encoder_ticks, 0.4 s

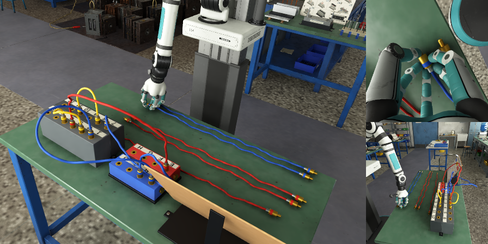R joints -1 49 119 -50 19 -42, 474 -53 19, 0 -24 -97, -2 97 -24, 27, tips 0 -30 146, 17 -6 147, 11 15 147, -10 13 148, -16 -5 147. Torso joints 796. Base. Camera 1442 744 798, -70 -44 -57, -57 82 6
2035,2600,3406,1483,2260,1575,27,0,-30,146,17,-6,147,11,15,147,-10,13,148,-16,-5,147,796,0,0,2048

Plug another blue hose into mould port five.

1895,2676,3347,1316,2504,1861,11,0,-28,145,12,-4,145,8,12,145,-7,8,144,-11,-3,145,796,0,0,2048
